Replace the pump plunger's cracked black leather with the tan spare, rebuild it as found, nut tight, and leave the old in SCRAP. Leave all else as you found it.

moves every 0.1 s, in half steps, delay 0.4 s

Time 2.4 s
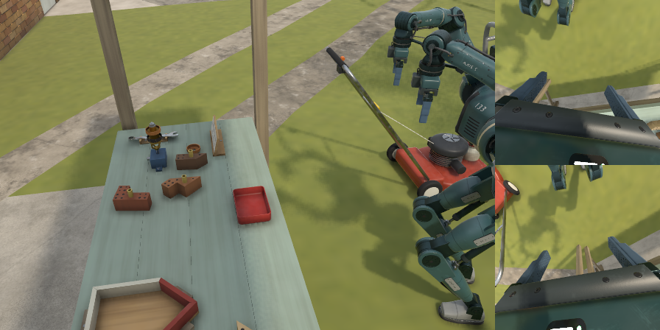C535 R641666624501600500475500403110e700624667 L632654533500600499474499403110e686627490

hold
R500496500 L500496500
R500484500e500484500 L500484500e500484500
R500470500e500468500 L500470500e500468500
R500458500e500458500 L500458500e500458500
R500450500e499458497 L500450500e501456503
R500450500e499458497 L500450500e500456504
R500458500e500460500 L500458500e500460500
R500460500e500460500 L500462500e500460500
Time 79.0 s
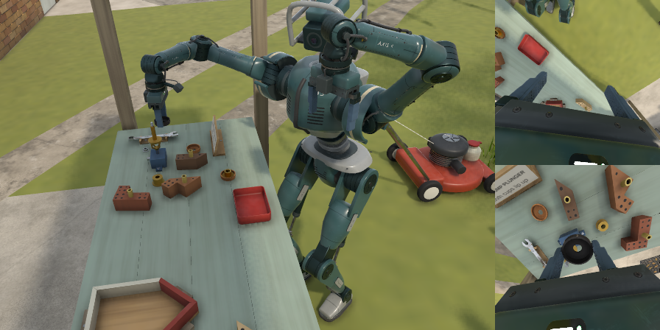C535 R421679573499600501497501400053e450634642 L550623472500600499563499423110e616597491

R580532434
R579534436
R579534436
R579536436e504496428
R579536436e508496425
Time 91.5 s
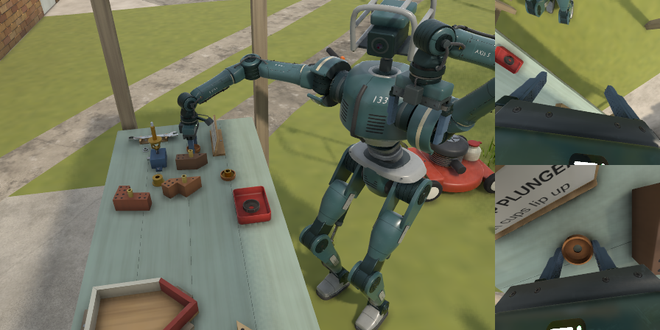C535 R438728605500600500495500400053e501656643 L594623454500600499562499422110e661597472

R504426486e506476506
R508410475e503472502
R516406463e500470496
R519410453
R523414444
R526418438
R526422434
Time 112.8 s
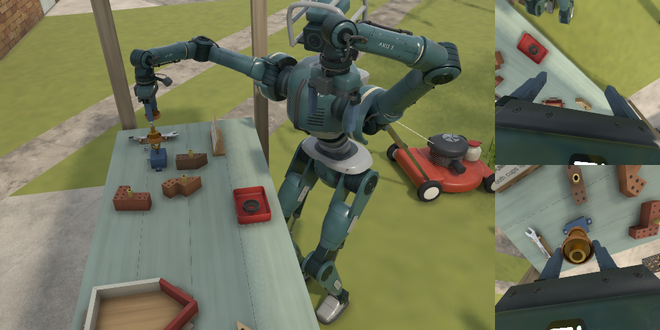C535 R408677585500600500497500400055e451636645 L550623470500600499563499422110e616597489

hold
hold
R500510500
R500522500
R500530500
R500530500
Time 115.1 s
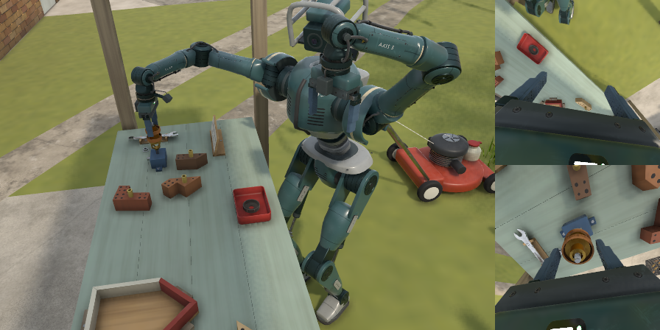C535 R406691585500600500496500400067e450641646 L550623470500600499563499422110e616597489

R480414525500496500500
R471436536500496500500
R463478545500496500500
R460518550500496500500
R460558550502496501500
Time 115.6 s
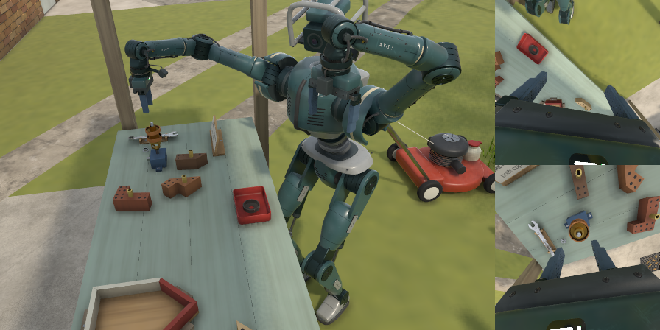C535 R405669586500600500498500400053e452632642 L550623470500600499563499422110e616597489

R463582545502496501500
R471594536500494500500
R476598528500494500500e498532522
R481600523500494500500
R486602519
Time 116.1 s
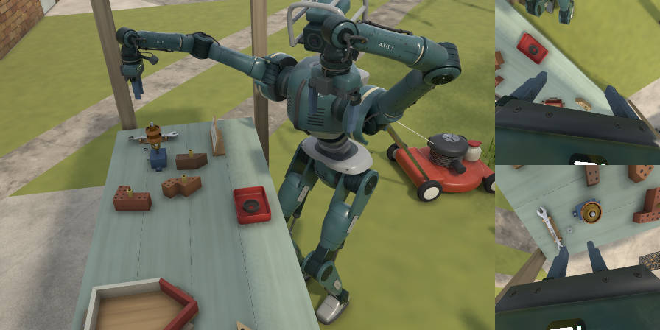C535 R395664599500600500503500400036e452633643 L550623470500600499563499422110e616597489

R489604514502496501500
R491602511502494501500
R493598507
R495590504499498502500
R498570503
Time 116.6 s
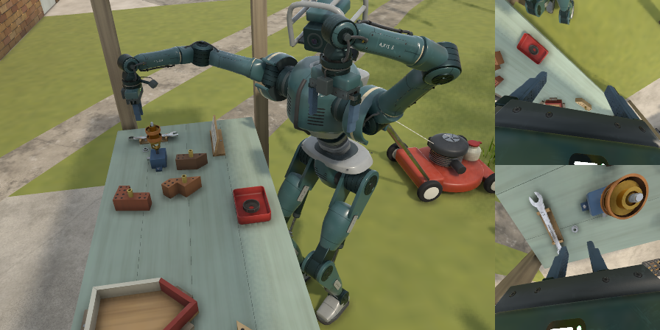C535 R389691606500600500508500400036e451643648 L550623470500600499563499422110e616597489

R499548502
R500524500
hold
hold
hold
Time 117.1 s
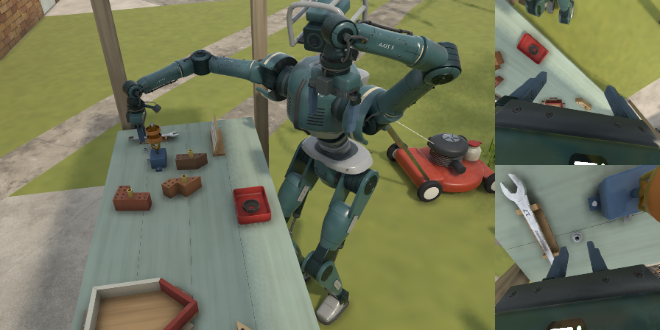C535 R387715608500600500511500401036e450652649 L550623470500600499563499422110e616597489

hold
R500518500500500500494
R500536500
R500542500
R500534500500502500500
R500520500
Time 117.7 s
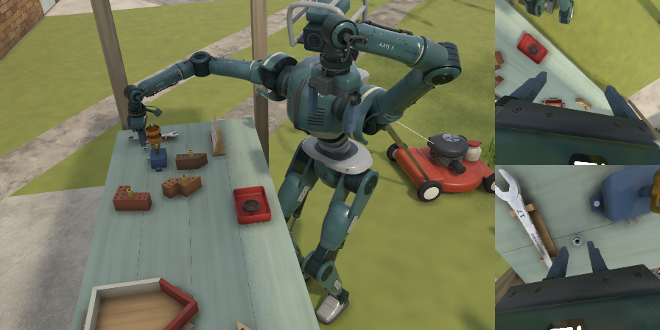C535 R387720608499600500511500401036e450653649 L550623470500600499563499422110e616597489

hold
hold
R502500501500500500482
hold
R500500500
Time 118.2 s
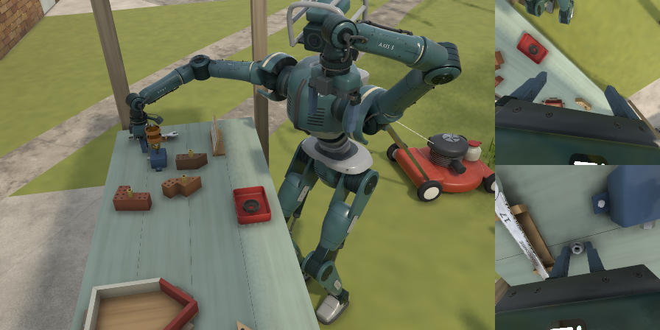C535 R387728608500600500510500400030e449656647 L550623470500600499563499422110e616597489

hold
hold
hold
hold
hold
R500478500e500486500
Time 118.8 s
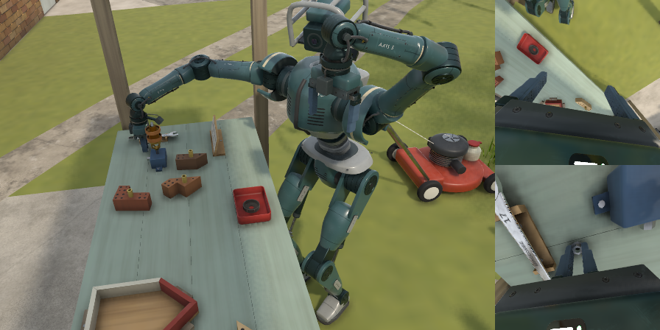C535 R387728608500600500510500400017e449656648 L550623470500600499563499422110e616597489

R500454500500498500500
R501430498498494499500
R504414498501490498500
R504404493501486498500
R505402491500482500500
R510402487500480500500
R515404483500480500500
R520408475500480500500e502464489
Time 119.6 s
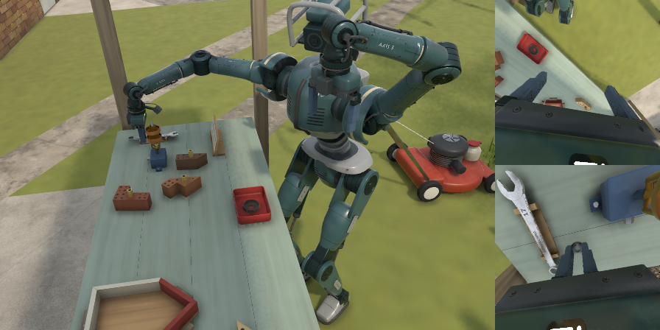C535 R387714608500600500514500401017e450651649 L550623470500600499563499422110e616597489

R525414466501480498500e502462482
R535428454501480498500e503466483
R544446443500482500500e503476488
R550476437500484500500
R549502439498488499500
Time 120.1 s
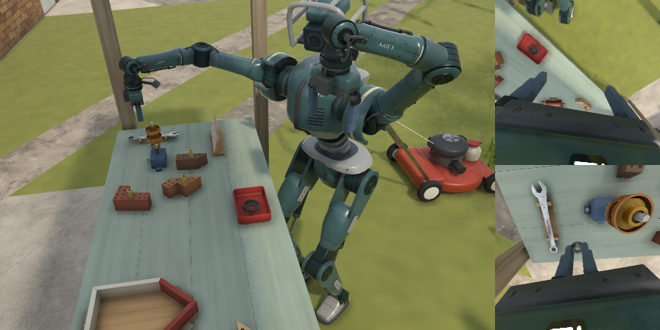C535 R391688604500600500532500405017e451642649 L550623470500600499563499422110e616597489

R538518453498494499500
R526518469
R512510484
R503504495
R500502500500498500500
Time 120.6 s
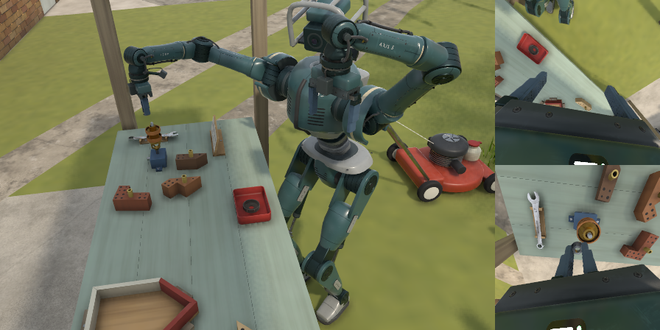C535 R402676591500600500546500411017e451637645 L550623470500600499563499422110e616597489

hold
hold
hold
R500504500
R500508500
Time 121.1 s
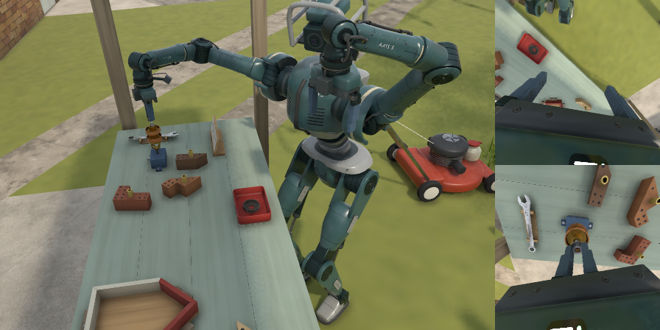C535 R406679585500600500548500412017e451637644 L550623470500600499563499422110e616597489

R500512500
R499512502
R499510502
R500510500
R500512500
R500512500
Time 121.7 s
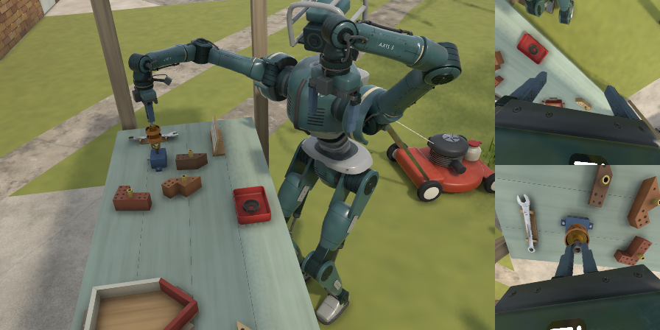C535 R406681585500600500548500412017e451638645 L550623470500600499563499422110e616597489

R500510500
R500506500
hold
hold
R501504498500544500500
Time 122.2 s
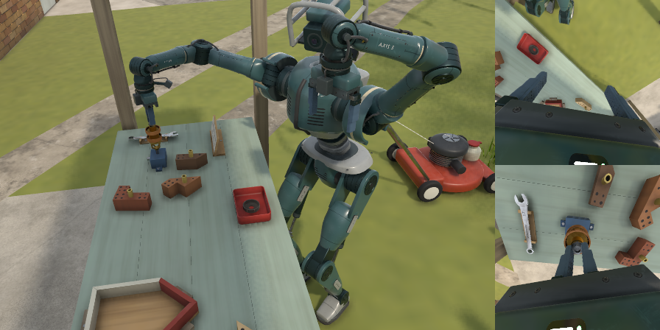C535 R406684585500600500548500412017e451639645 L550623470500600499563499422110e616597489

R501504498500588500500e501494498
R501504498500602500500
R500504500498604499500
R500504500498606499500
R500504500500606500500e501492498
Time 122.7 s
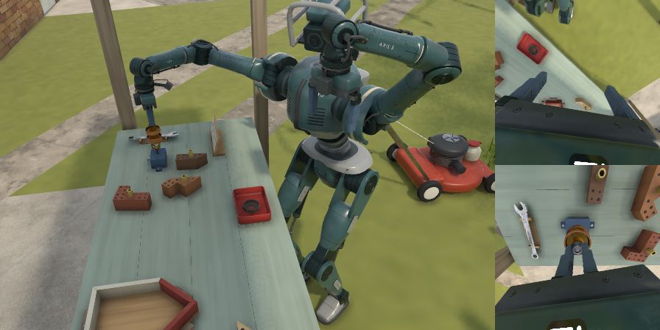C535 R406684585500600500527500404017e451639645 L550623470500600499563499422110e616597489

R500502500500604500500
R500502500498604499500
R500502500498606499500
R500502500500606500500
R500502500500604500500e501490498
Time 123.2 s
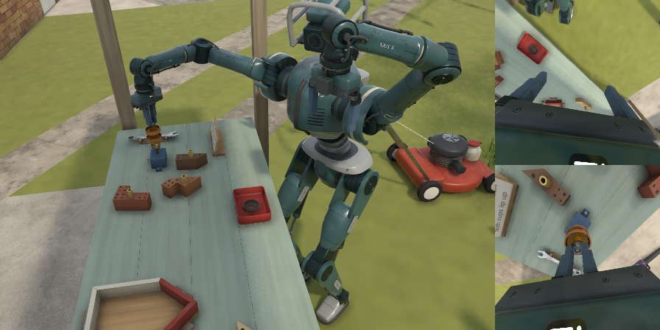C535 R406684585500600500436500423017e451638645 L550623470500600499563499422110e616597489

R500502500500602500500
R500502500500604500500
R500500500500604500500
R502500501500604500500e503492499
R503500499498604499500
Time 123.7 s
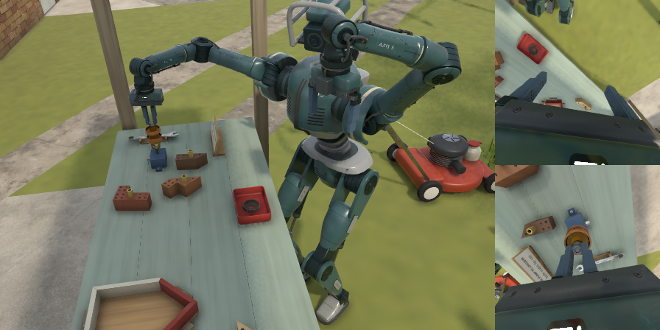C535 R406684585500600500401500510017e451637645 L550623470500600499563499422110e616597489

R503500499500604500500
R503500499500604500500
R503500499498604499500e501490498
R503500499498604499500
R501498498498604499500
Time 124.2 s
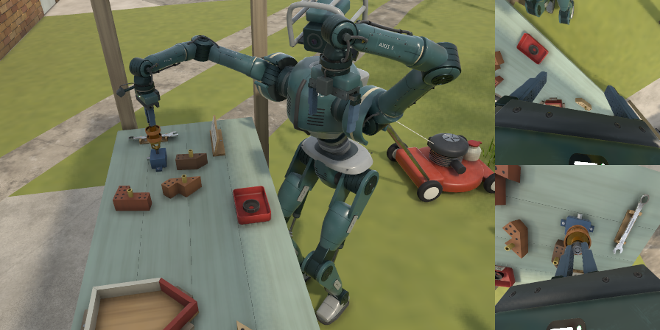C535 R406684585500600500453500588017e452635645 L550623470500600499563499422110e616597489

R501498498500602500500
R501498498500602500500
R501498498498604499500e504488498
R501498498498604499500
R501498498500598500500
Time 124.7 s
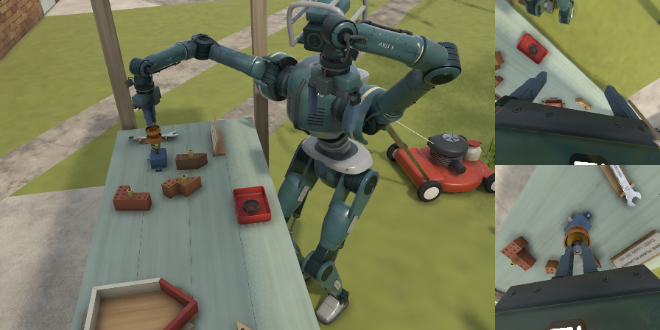C535 R406685585500600500538500592017e452634645 L550623470500600499563499422110e616597489

R501498498500560500500
R501496498500522500500
hold
hold
R500500500
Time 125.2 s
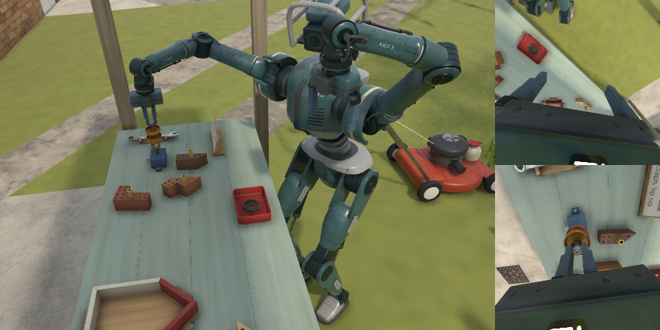C535 R406685585500600500599500517017e453632644 L550623470500600499563499422110e616597489

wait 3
R501498498500498500510
R501498498500490500500
R501498498500454500500
R500500500500416500500
R500502500500398500500
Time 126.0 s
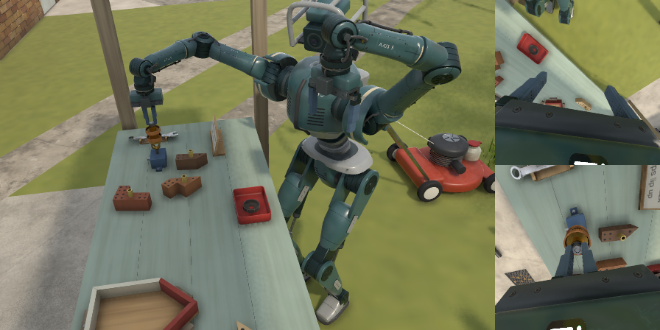C535 R406685585500600500599500513017e453632644 L550623470500600499563499422110e616597489

R500502500500394500500
R502500501500394500500e499504502
R499500502500394500500
R500500500500394500500
R500500500500392500500
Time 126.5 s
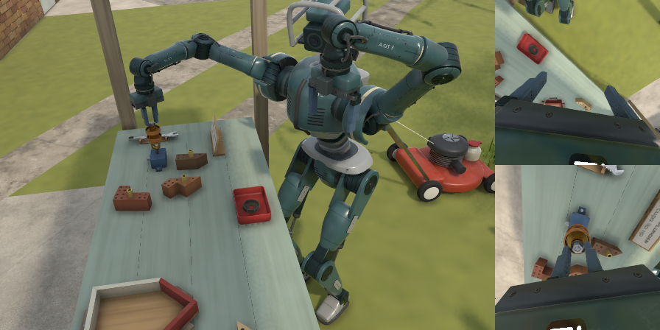C535 R406684585500600500572500569027e452633644 L550623470500600499563499422110e616597489

R500500500500392500500
R500500500500394500500e500500500
R500502500502394501500
R500500500500392500500
R500500500500392500500
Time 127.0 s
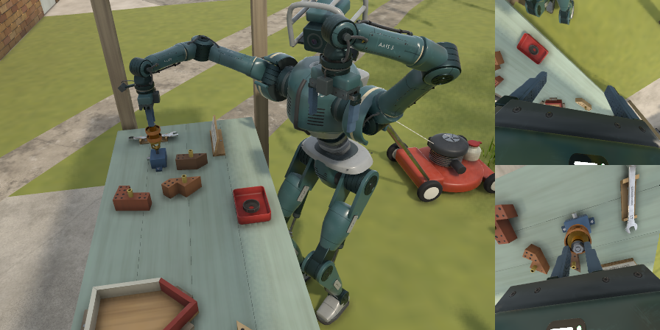C535 R406684585500600500491500600027e452635645 L550623470500600499563499422110e616597489

R499500502500394500500
R500500500500394500500e500500500
R500500500500392500500
R501500498500392500500
R500502500500394500500
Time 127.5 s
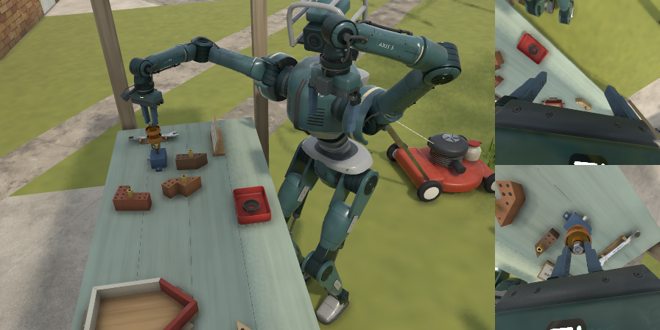C535 R406684585500600500407500536027e451637645 L550623470500600499563499422110e616597489

R500500500500394500500
R500500500500392500500e500500500
R500500500500392500500
R500500500500392500500
R499502502500394500500
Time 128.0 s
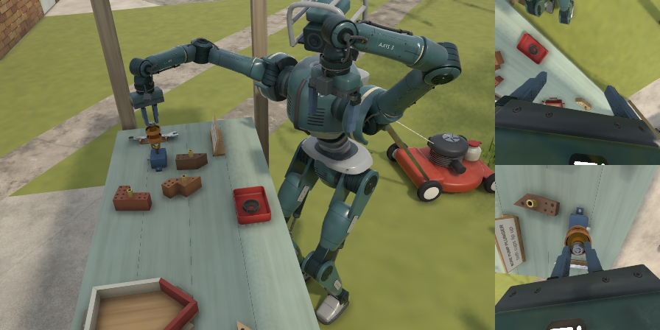C535 R406684585500600500419500441027e451638645 L550623470500600499563499422110e616597489

R500500500500394500500
R500500500502394501500e500502500
R500500500502400501486
R500500500500438500500
R500500500500486500500
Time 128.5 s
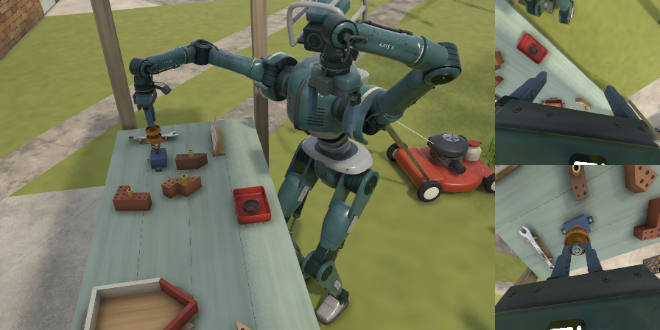C535 R406685585500600500507500400027e451639645 L550623470500600499563499422110e616597489

R501500498500542500500
R501500498500584500500e503490499
R501500498498602499496
R501500498498606499500
R501500498500608500500
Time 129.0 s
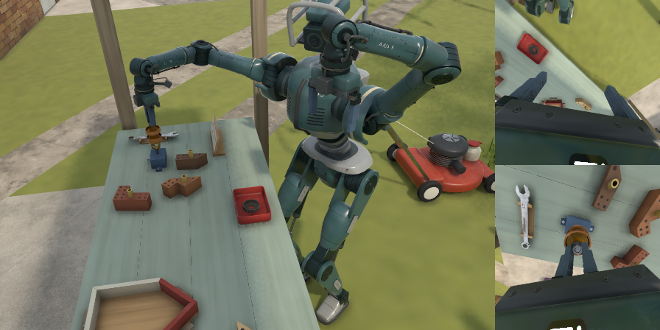C535 R406685585500600500555500417017e450640645 L550623470500600499563499422110e616597489

R501500498500608500500
R501500498500606500500e503494502
R501500498500606500500
R501500498500608500500
R501500498499608502500
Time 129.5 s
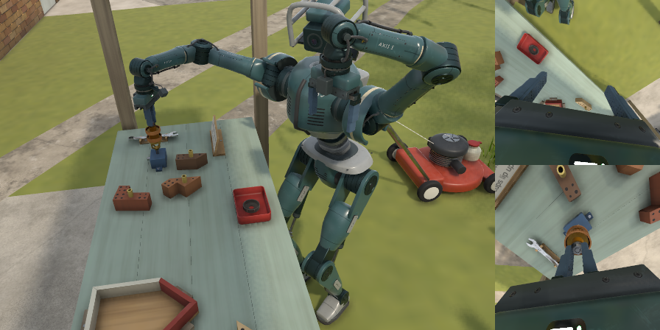C535 R406685585500600500473500404017e451639645 L550623470500600499563499422110e616597489

R501500498499606502500e503492502
R501500498498606499500
R503500499498608499500
R503500499500608500500
R503500499500606500500e503490499
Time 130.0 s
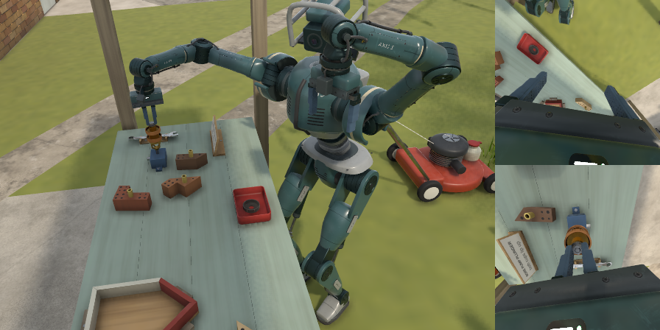C535 R406685585500600500402500481017e451638645 L550623470500600499563499422110e616597489

R503500499500606500500
R503500499500608500500
R503500499498608499500
R503500499498606499500
R503500499498606499500e503488499
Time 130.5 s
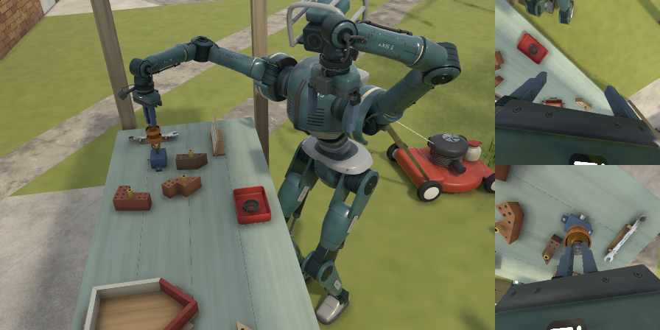C535 R406685585500600500432500573017e451636645 L550623470500600499563499422110e616597489

R503500499500608500500
R503500499500608500500
R503500499498606499500
R504500498498606499500
R502500497498608499500e502490497
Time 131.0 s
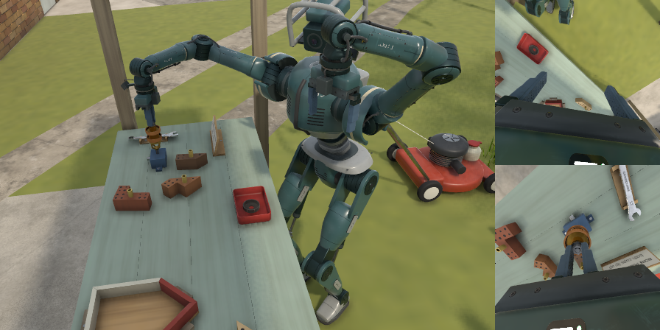C535 R406685585500600500525500597017e452634645 L550623470500600499563499422110e616597489

R502500497498600499500
R501500498500562500500
R501500498500522500500
hold
hold
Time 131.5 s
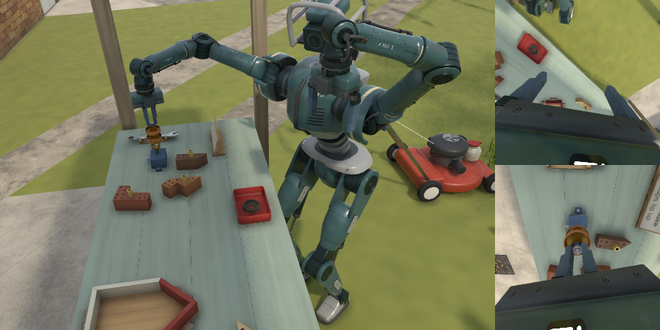C535 R406685585500600500595500531017e452633645 L550623470500600499563499422110e616597489

R502500497498498499510
R502500497498490499500
R500500500500454500500
R499500502502416501500
R499500502500398500500
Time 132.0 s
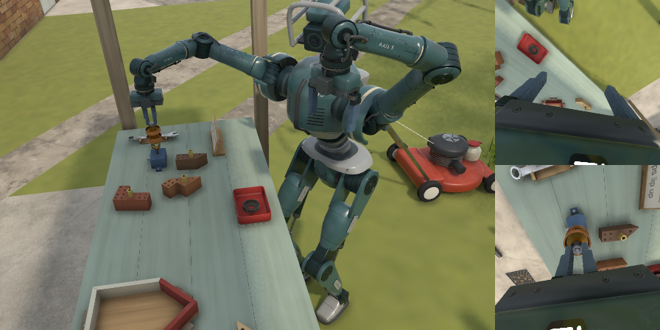C535 R406685585500600500599500512017e453632644 L550623470500600499563499422110e616597489

R500502500500394500500e499504502
R500500500500392500500
R500500500500392500500
R499500502500394500500
R500500500500394500500
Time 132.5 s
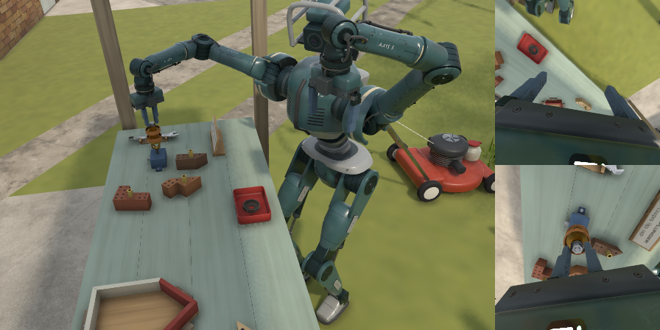C535 R406685585500600500573500568027e452634645 L550623470500600499563499422110e616597489

R500500500500392500500e500500500
R500500500502392501500
R500500500500392500500
R500502500500394500500
R500500500500394500500
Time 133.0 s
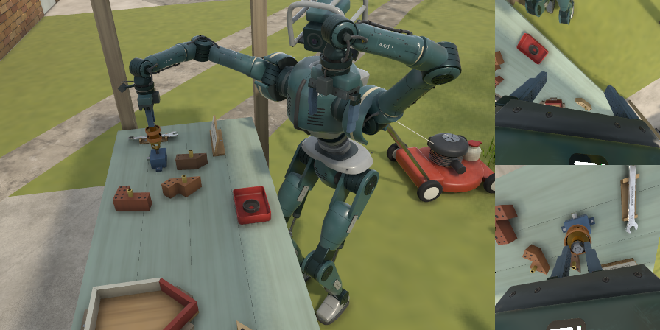C535 R406685585500600500481500598027e451635645 L550623470500600499563499422110e616597489

R500500500500392500500
R500500500500392500500e500500500
R500500500500394500500
R501498498500394500500
R500500500500392500500
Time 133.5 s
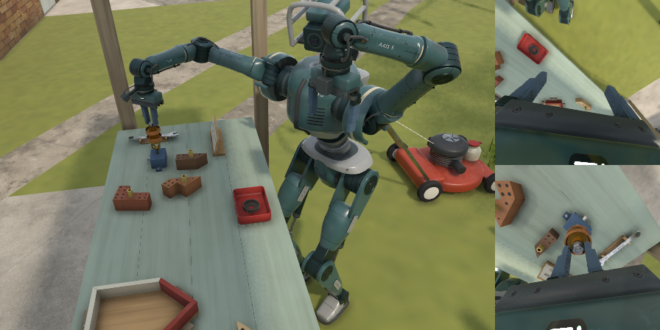C535 R406685585500600500407500536027e451637645 L550623470500600499563499422110e616597489

R499500502500392500500
R500500500500394500500e500500500
R500500500500394500500
R500500500500392500500
R500502500500392500500
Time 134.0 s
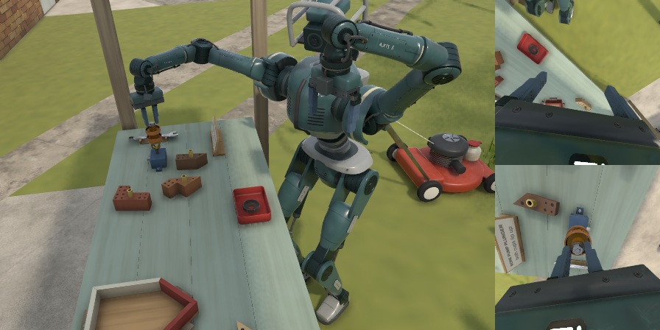C535 R406685585500600500420500440027e451638645 L550623470500600499563499422110e616597489

R500500500500394500500
R500500500500394500500e502498501
R500500500500400500486
R500500500502438501500
R500500500502486501500
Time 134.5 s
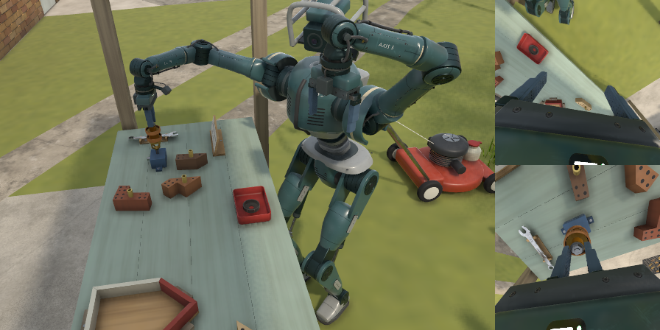C535 R406685585500600500508500400027e451639645 L550623470500600499563499422110e616597489

R501500498500542500500
R501500498500584500500
R501500498500602500496
R501500498498606499500e502494501
R501500498498608499500
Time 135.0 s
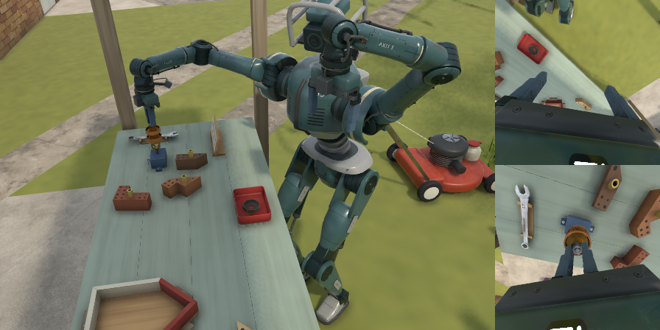C535 R406685585500600500556500417017e451640645 L550623470500600499563499422110e616597489

R501500498500608500500
R501500498500608500500
R501500498500608500500e503490499
R501500498500606500500
R501500498500606500500
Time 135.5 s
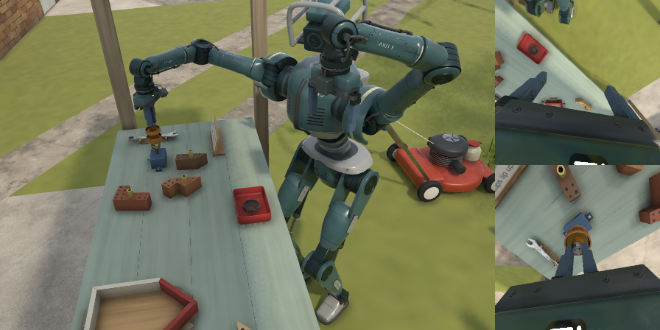C535 R406685585500600500473500404017e451639645 L550623470500600499563499422110e616597489

R501500498500608500500
R501500498499608502500
R503500499499606502500e502492501
R503500499500606500500
R503500499500606500500
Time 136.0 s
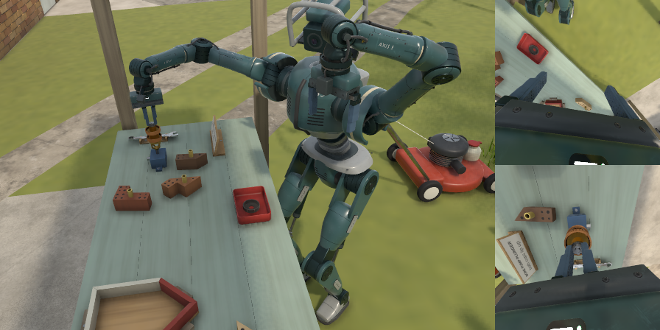C535 R406685585500600500402500481017e451637645 L550623470500600499563499422110e616597489

R503500499498608499500
R503500499498608499500e501492498
R503500499500606500500
R503500499500606500500
R503500499498608499500
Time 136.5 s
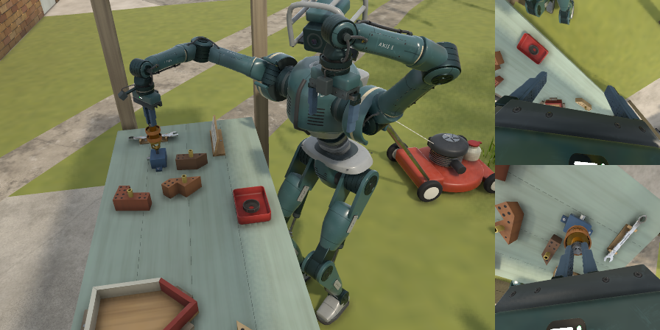C535 R406685585500600500431500573017e451636645 L550623470500600499563499422110e616597489

R503500499498608499500e501492498
R503500499498606499500
R503500499500606500500
R503500499501608498500e502490497
R502500497498608499500
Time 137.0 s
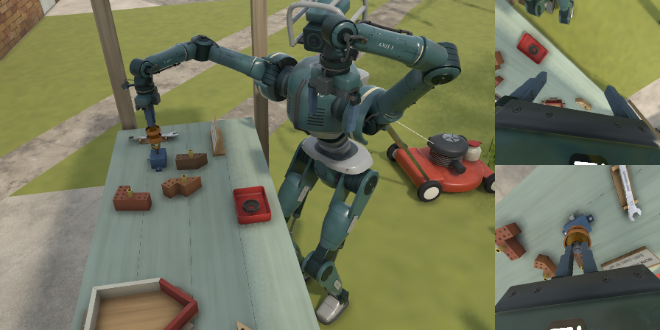C535 R406685585500600500525500597017e452635645 L550623470500600499563499422110e616597489

R502500497498600499500
R501500498498562499500
hold
hold
R501500498500500500500
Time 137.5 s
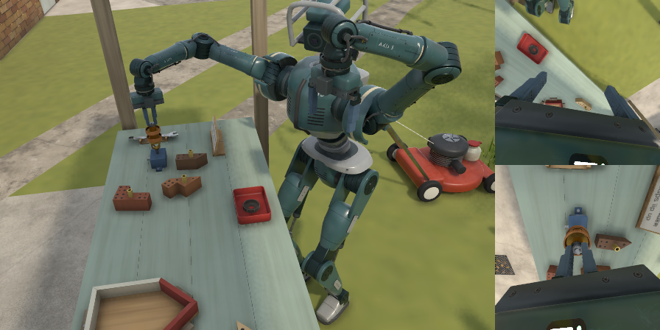C535 R406685585500600500595500531017e452633645 L550623470500600499563499422110e616597489

hold
hold
R501500498500498500510
R501500498500490500500
R501500498500454500500
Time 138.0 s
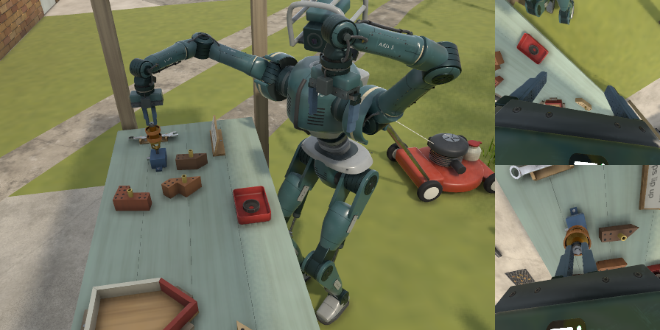C535 R406685585500600500599500513017e452632645 L550623470500600499563499422110e616597489

R500500500500416500500
R500502500500398500500e500502500
R500500500500394500500
R500498500500392500500
R499500502500392500500
R499502502502394501500
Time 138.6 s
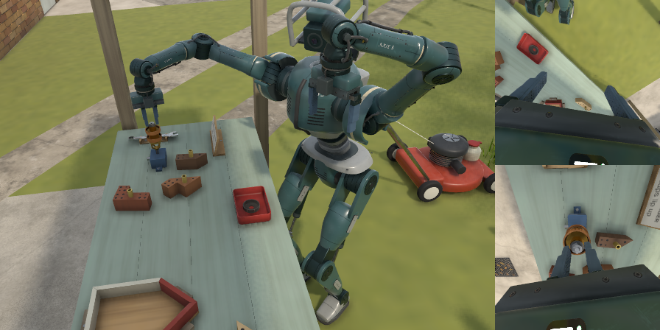C535 R406685585500600500590500544027e452633645 L550623470500600499563499422110e616597489

R500500500502394501500e500502500
R501500498500392500500
R500500500500392500500
R499500502500394500500
R500500500500394500500
